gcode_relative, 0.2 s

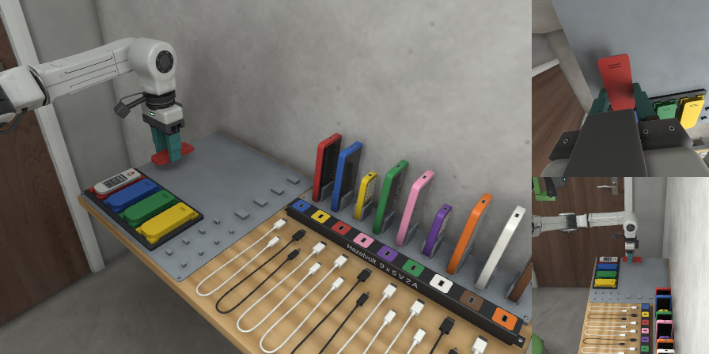R 798 288 54, -1 -3 -100, 1 -100 3, 44. Base. Camera 364 -412 544, 61 54 -58, 67 -74 2

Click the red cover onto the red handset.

G91 G1 X-45.0 Y10.8 Z0.3 A-0.6 B0.4 C0.1 S40.2
